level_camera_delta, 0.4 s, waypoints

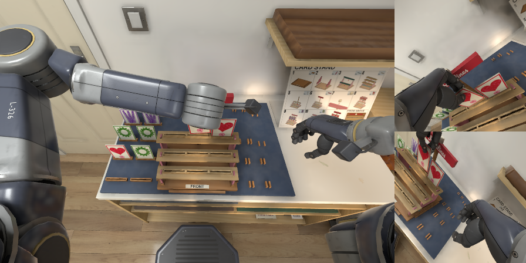R 291 403 234, 0 100 -1, -29 1 96, 32, tips 15 23 124, 21 70 126, 4 70 125, -12 71 122, -27 73 109. L 15 395 339, -4 99 14, 2 14 -99, 0, tips 14 -39 124, 24 -52 125, 6 -53 125, -10 -43 56, -22 -42 51. Base. Head 0 54. Camera 683, 0 81 58, 100 0 0

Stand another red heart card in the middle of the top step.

R500500500500500500501t500501500m500500500l500500500 L500505501500501508500t505482493i497510496m500509495r500500500l501501501 B500500500
